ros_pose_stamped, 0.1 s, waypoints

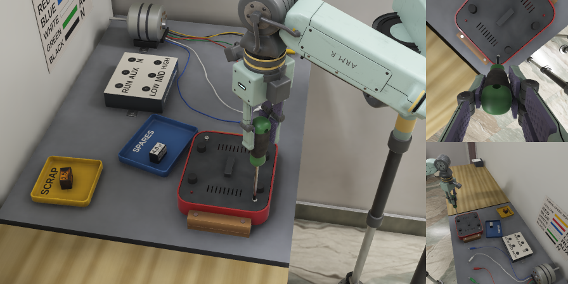R 521 164 225, 0 0 -100, -85 -53 0, 31. Base. Camera 659 885 886, -6 -73 -68, -100 8 0
pose: {position: {x: 0.5211, y: 0.1637, z: 0.2247}, orientation: {x: 0.876, y: -0.483, z: 0.001, w: 0.000}}
gripper: {position: 0.0310}
base: {forward: 0.0000, left: 0.0000, turn_left: 0.000}

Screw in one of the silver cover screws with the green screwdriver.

pose: {position: {x: 0.5201, y: 0.1639, z: 0.2247}, orientation: {x: 0.987, y: -0.161, z: 0.002, w: 0.000}}
gripper: {position: 0.0007}
base: {forward: 0.0001, left: -0.0001, turn_left: 0.000}
